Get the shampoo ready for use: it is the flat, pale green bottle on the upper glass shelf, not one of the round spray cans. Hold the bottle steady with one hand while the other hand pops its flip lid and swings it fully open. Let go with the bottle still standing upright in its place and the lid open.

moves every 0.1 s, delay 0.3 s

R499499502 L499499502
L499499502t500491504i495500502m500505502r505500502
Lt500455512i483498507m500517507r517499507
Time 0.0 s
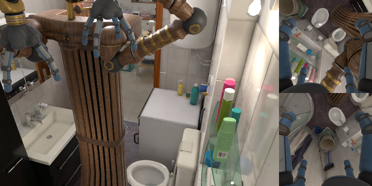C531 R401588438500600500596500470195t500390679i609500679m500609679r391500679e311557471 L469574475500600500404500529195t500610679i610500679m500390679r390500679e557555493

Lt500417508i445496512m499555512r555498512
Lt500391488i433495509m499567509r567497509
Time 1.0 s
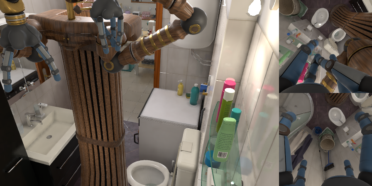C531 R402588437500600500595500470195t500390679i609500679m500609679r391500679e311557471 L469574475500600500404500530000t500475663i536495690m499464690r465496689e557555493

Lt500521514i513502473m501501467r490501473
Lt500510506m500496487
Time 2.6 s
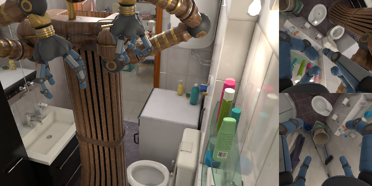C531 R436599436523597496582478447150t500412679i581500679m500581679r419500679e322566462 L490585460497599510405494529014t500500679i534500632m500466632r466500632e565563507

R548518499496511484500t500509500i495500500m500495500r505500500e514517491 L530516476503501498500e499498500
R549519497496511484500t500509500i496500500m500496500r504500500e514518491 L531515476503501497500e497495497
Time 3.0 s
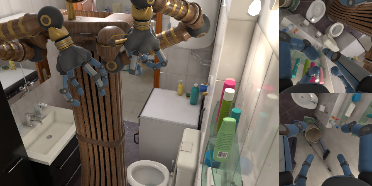C531 R457607434541590486565460435126t500423679i569500679m500569679r431500679e329572458 L503593448498598517405492530014t500500679i534500632m500466632r466500632e566564511

R546522497495509483500t500511498i480500496m500479496r521500496e519521491 L532513477502501494500e494491492
R546522497494508483500t500501500i499500500m500499500r501500500e522525490 L533511479502502493500e493490491
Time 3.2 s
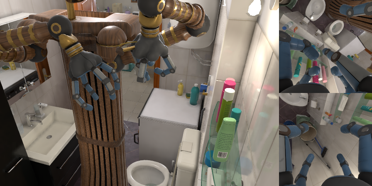C531 R469611432549585480555452432120t500428679i567500679m500567679r433500679e332575456 L511597443499598521405493530014t500500679i534500632m500466632r466500632e565563510

R546523497494507483500t500502501i506500501m500506501r494500501e525530490 L534510482501503491500e493491491
R546523498495506483500t500498501i511500502e528535490 L535509485500503490500e494491492
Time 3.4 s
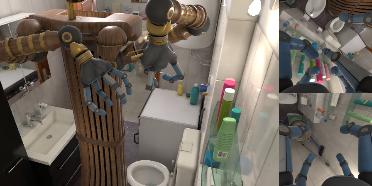C531 R480616431557578473544444430113t500431679i564500679m500564679r436500679e336579454 L518600437502597523405495531014t500500679i534500632m500466632r466500632e565561509

R546524498495505483500e530543491 L537509489500503488500e495493494
R547525498495504483500e532551492 L539508493499503486500e497496497
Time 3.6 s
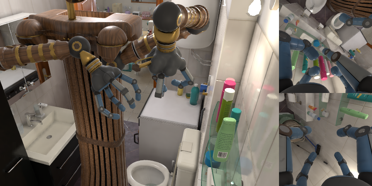C531 R491621429564570467533437430102t500435678i557500678m500557678r443500678e341583452 L526603432507596526405498532014t500500679i534500632m500466632r466500632e563559508

R547526499495503483500e533558495 L539507497499503485500e498498500
R547525498496502483500e533563499 L538506501498503484500e499498504
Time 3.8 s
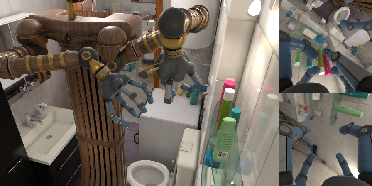C531 R502626428570561462522432430111t500434679i565500679m500565679r435500679e347590450 L535605429514595527406505534014t500500679i534500632m500466632r466500632e562557507

R546525498497500483500e533565504 L535506504497503483500e500497507
R546524498497498483500e533567509 L531506506497503483500
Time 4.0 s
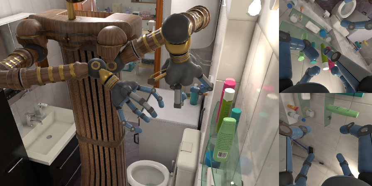C531 R513632427575551459512428432112t500434679i565500679m500566679r434500679e354600449 L544607427524593526408514536014t500500679i534500632m500466632r466500632e561556507

R546522497498497483500e536564514 L527507506496503483500
R547521496499495483500e536558518 L524508507496502483500e503504508
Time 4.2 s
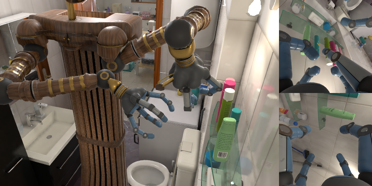C531 R524637426580541457502426433112t500434679i565500679m500566679r434500679e361612448 L553609427535590525411524537014t500500679i534500632m500466632r466500632e561556508

R544517495499493484500e535547519 L519508507496502485500e509515504
R539513494500493486500e534535519 L515508505496502487500e513524499
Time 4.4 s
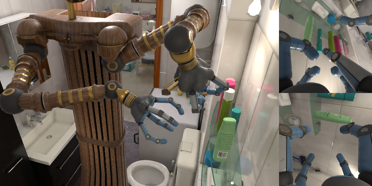C531 R535642425586531458495425434112t500434679i566500679m500566679r434500679e368626450 L561611428546586523415536539014t500500679i534500632m500466632r466500632e561555511

R531508494501493489500 L511507503497501489500e511520496
R523505495500494492500 L506505502498500491500e505511495
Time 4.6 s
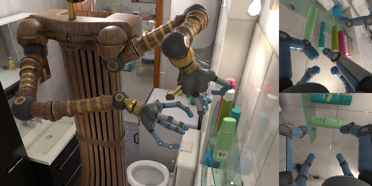C531 R546646424590521462489426433112t500434679i566500679m500566679r434500679e376637453 L567613429556580520420547538014t500500679i534500632m500466632r466500632e562555513

R513501496500496494500 L502503502498500493500e502505496
R505500498500497496500
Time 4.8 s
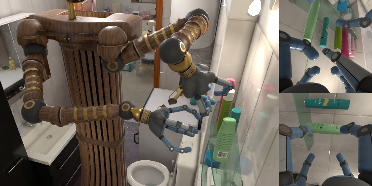C531 R555648423594513468486428432112t500434679i566500679m500566679r434500679e383644457 L570614430563575517425554538014t500500679i534500632m500466632r466500632e564560514

R501498500 L497498503500500498500
R499498501500500499500 L498499503500500499500
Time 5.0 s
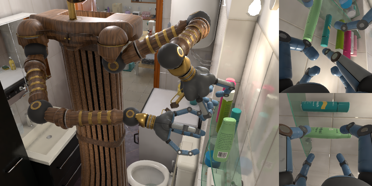C531 R560649422596508472486429431112t500434679i566500679m500566679r434500679e388646459 L572616429568572516428559537014t500500679i534500632m500466632r466500632e566562514

hold
hold
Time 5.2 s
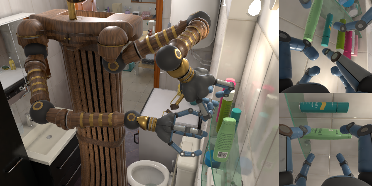C531 R561649421596506474486429431112t500434679i566500679m500566679r434500679e389647460 L572616429569570516430561537014t500500679i534500632m500466632r466500632e566562514

hold
hold
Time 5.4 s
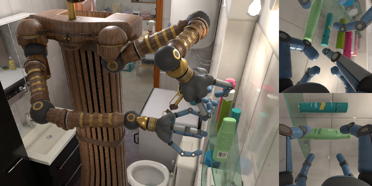C531 R561649421596506474485430431112t500434679i566500679m500566679r434500679e390647461 L572616430570570516430561537014t500500679i534500632m500466632r466500632e566562514

hold
R498498503
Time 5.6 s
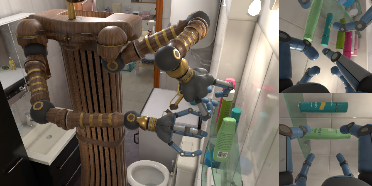C531 R561649421596506474485429431112t500434679i566500679m500566679r434500679e390648461 L572616430570570516430561537014t500500679i534500632m500466632r466500632e566562514

R497497504
L498498503
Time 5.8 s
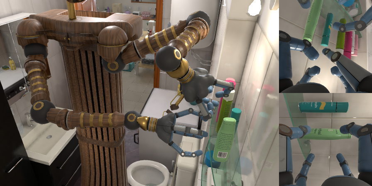C531 R561649421596506474485429431112t500434679i566500679m500566679r434500679e390648461 L572616430570570516430561537014t500500679i534500632m500466632r466500632e566562514

hold
hold
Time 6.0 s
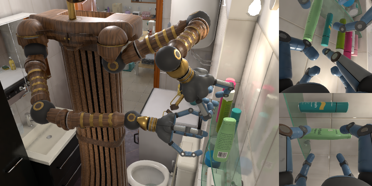C531 R561649421596506474485429431112t500434679i566500679m500566679r434500679e390648461 L572616429570570516430561537014t500500679i534500632m500466632r466500632e566562514

R501499502t500501500i499500500m500499500r501500500
R504500501t500505500i495500500m500495500r505500500
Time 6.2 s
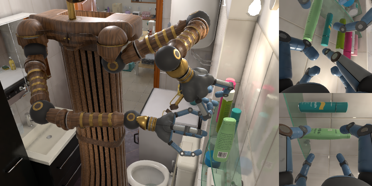C531 R561649422596506473485429431112t500434679i566500679m500566679r434500679e390648461 L572616430570570516430561537014t500500679i534500632m500466632r466500632e566562514

R508500499
R516500497t500505500i495500500m500495500r505500500
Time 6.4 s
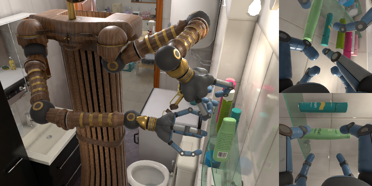C531 R561649422596506474485429431112t500434679i566500679m500566679r434500679e390648461 L572616430570570516430561537014t500500679i534500632m500466632r466500632e566562514

R523500495t500505500i495500500m500495500r505500500
R526500495t500505500i494500500m500495500r505500500
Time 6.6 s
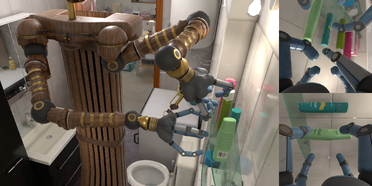C531 R562649421596506474485429431107t500437679i563500679m500564679r436500679e391647461 L572616430570570516430561537014t500500679i534500632m500466632r466500632e566562514

R526500495t500506500i494500500m500494500r505500500
R523499496t500506500i494500500m500494500r506500500
